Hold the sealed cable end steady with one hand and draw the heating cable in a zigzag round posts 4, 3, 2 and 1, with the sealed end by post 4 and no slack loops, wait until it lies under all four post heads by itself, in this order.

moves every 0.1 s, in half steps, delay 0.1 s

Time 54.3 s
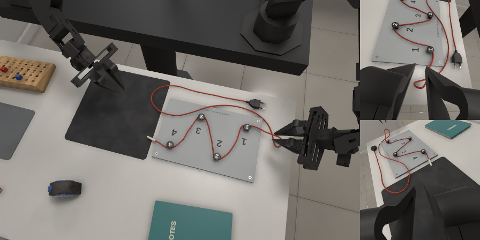C568 R450640333561565455443497418015 L559649299448583522543503590018

R467420521 L516450521494460511500
L515452522495460513500
L513452522495462515500
L515454522495462517500
L515454522495462517500
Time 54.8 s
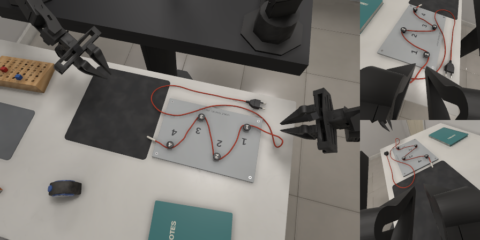C568 R444633338566560455445499416015 L562644305438578507518506598018

L514456520498462519500
L514456520498462519500
L514456520500464520500
L511460516500470518500
L509464513499476515500
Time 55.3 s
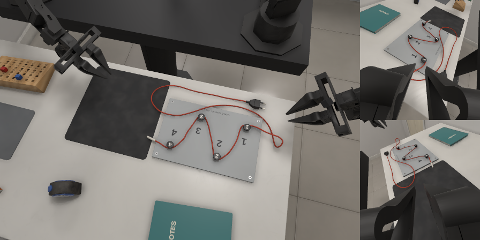C568 R444633338566560455445499416015 L564638310429570492494505600018

L504472509
hold
hold
L502482498496496503500
hold
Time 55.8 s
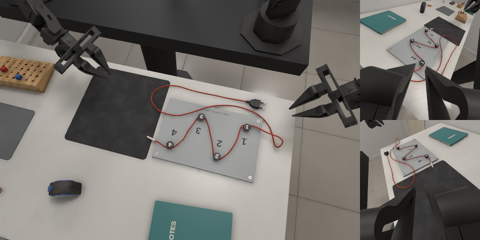C568 R444633338566560455445499416015 L565636312426565486484503599018

hold
hold
hold
hold
hold
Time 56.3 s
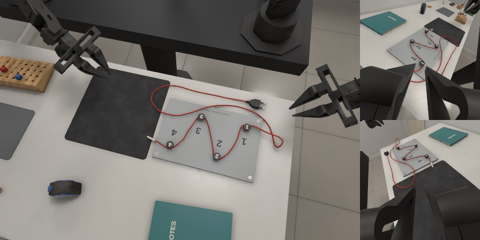C568 R444633338566560455445499416015 L565636312425565486483503599018

hold
hold
hold
hold
R499456496
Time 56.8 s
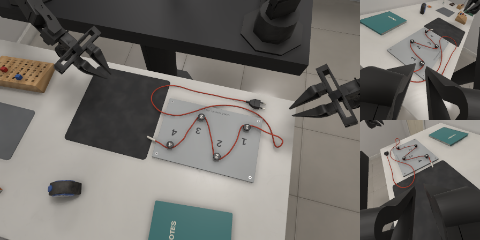C568 R444633338566560455445499416015 L565636312425565486483503599018

hold
hold
hold
hold
hold
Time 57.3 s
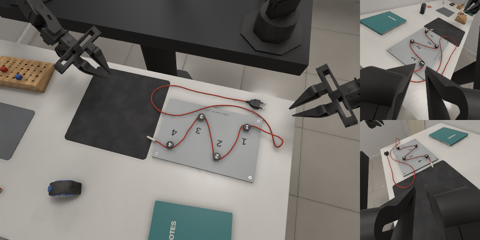C568 R444633338566560455445499416015 L565636312425565486483503599018

hold
hold
hold
hold
hold
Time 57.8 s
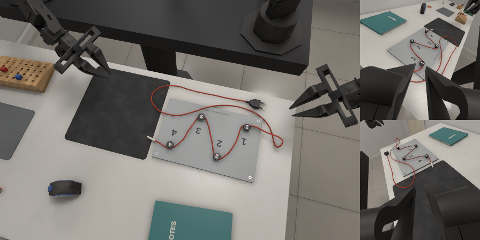C568 R444633338566560455445499416015 L565636312425565486483503599018

hold
hold
hold
hold
hold
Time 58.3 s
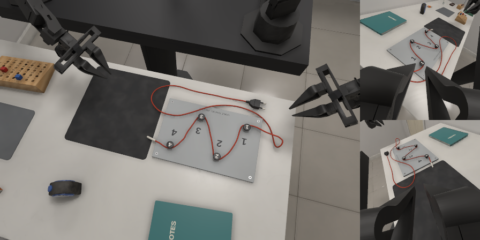C568 R444633338566560455445499416015 L565636312425565486483503599018

hold
hold
hold
hold
hold
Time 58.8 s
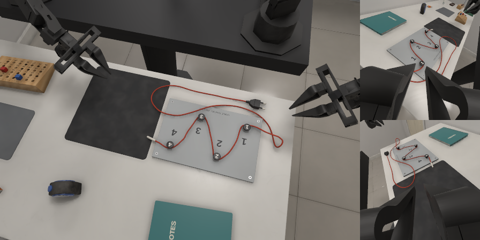C568 R443633338566560455445499416015 L565636312425565486483503599018

done
